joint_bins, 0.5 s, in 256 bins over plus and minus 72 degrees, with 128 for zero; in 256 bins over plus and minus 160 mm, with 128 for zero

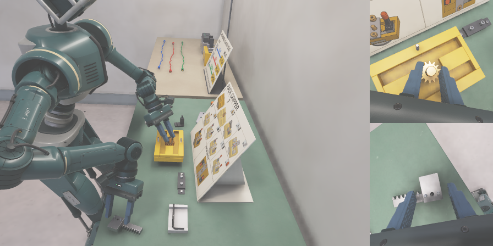R joints 36 82 -65 126 -122 94 158, 269 -421 40, -15 -38 -91, -94 34 1, 52. L joints 46 15 -72 115 -154 85 44, 405 -66 86, 46 -34 -82, -62 -78 -2, 27. Torso joints 421. Base. Camera 435 -957 705, 3 85 -53, 100 -1 5

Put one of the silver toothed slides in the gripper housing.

126 128 127 126 126 126 127 0 141 135 141 132 146 147 142 120 128 128 128 128
